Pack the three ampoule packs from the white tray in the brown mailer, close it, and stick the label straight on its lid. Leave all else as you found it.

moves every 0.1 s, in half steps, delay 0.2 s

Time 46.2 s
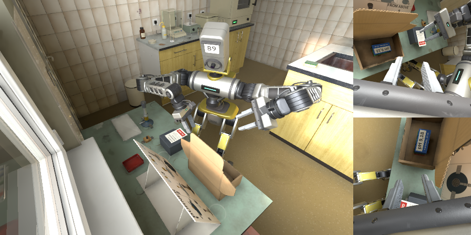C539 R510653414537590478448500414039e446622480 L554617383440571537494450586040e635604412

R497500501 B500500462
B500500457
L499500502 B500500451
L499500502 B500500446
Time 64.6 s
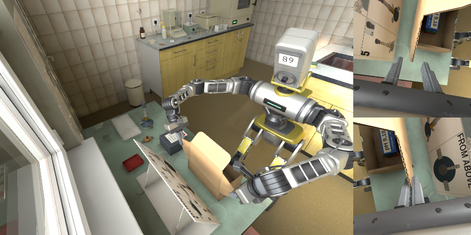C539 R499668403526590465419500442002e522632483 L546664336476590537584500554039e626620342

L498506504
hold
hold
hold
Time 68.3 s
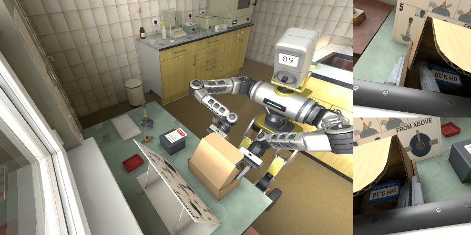C539 R526680404428549451444501583002e522635486 L555680363429549449440498580032e627607347

L540502513512500483500
L538500497512500483493
L542496474513500480500e567494470
L541490461512504477500e590504458
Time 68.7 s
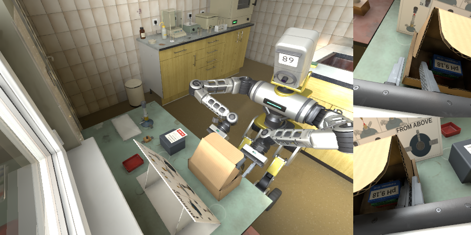C539 R526679404428549451444501583002e522635486 L563680366436560452439499580032e631604346

L528476466506514476500e583502469
L513462480495526476500e565496485
L500448489485540474500
L494440493478550471503
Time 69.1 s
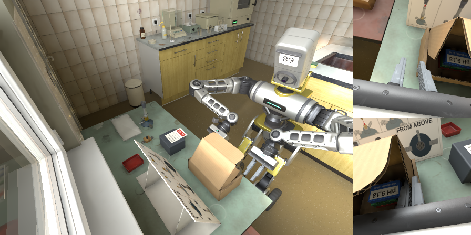C539 R526679404428549451444501583002e522636486 L570675359444574461448506585025e651603338

R500500500 L491434496475552472500
L492436499476554470500
L492436499476554470500
L488438502478554471504
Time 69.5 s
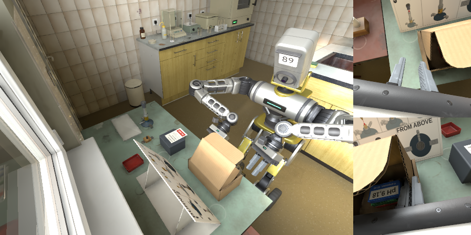C539 R526679404428549451444501583002e522636486 L569662358447579468482526595028e657597341

L484444511477552473500
L477454523479550473505
L466470544480544476500e448474530
L455486563483538479507e429472539
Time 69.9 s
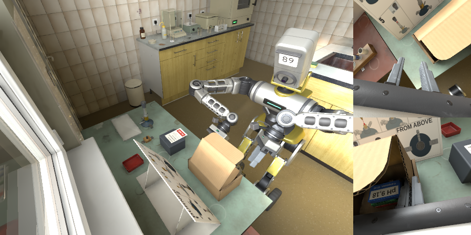C539 R526680404428549451444501583002e522636486 L565648360455586475532542585037e655591345

L447496577486534483500e417480545
L443502582487530484506e412488551
L442506584487528485500e414496558
L445506581489526486503e421502557
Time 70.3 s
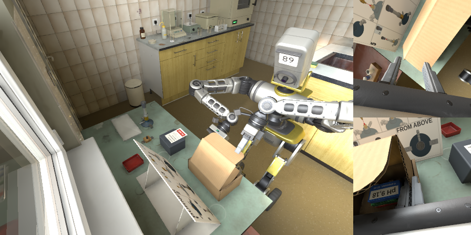C539 R526680404428549451444501583002e522635486 L554646376461589476559544567050e638587355

L456508561491520490500e439506545
L465514539494514493500e456508531
L474530515497508497500
L479544498
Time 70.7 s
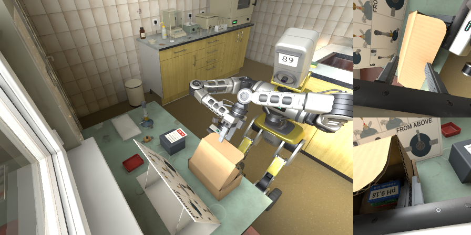C539 R526680404428549451444501583002e522635486 L543648390465591476573542554053e623588366

L482550490
L485548489
L487544490
L492536492
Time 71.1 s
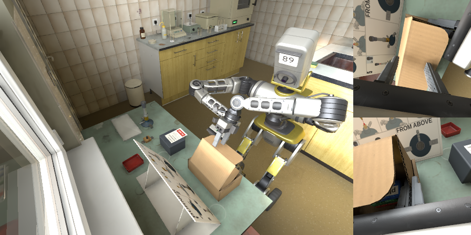C539 R526680404428549451444501583002e522635486 L540657389465591476574542553053e619591366

L497520497
hold
hold
R501498498498500499530
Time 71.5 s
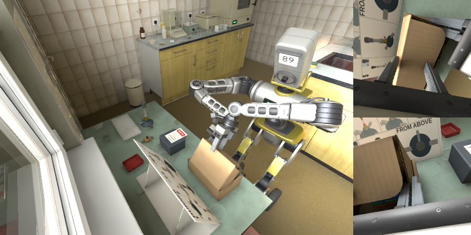C539 R526680404428549451444501583002e522636486 L538663388465591476573542553053e617594365

hold
R500500500
hold
R505502504501500498500
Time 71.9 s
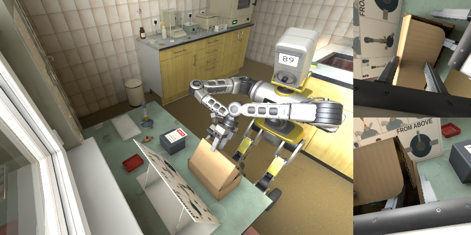C539 R526679404428548450444502583032e522636486 L538663388465591476573542553053e617595365

R519502517507500490500
R530504531512502483500
R526502535512502481497
R510500537512500481500
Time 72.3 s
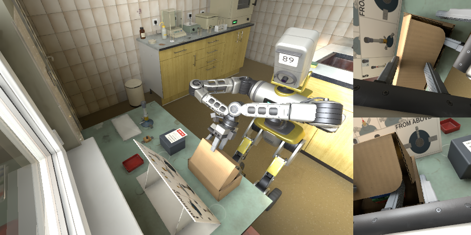C539 R529680406430554452445502583032e522635487 L538663388465591476573542553053e617595365

R489496545513500480496
R472494549515500476495
R463494530513498475500e509478569
R455494504509496474500 L500502500
